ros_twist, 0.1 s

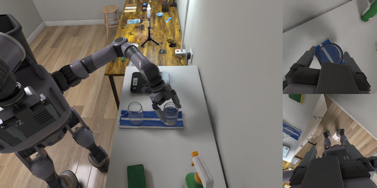R 338 48 1227, 0 0 -100, 0 -100 0, 94. L 502 488 1019, 59 2 -81, 5 -100 1, 94. Camera 776 119 1666, -52 40 -75, 67 74 -6

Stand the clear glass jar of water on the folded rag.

right_twist: {linear: {x: 0.000, y: 0.000, z: 0.000}, angular: {x: 0.00, y: 0.00, z: 0.00}}
right_gripper: {position: 0.094}
left_twist: {linear: {x: -0.036, y: 0.001, z: 0.161}, angular: {x: 0.00, y: 0.00, z: 0.00}}
left_gripper: {position: 0.094}
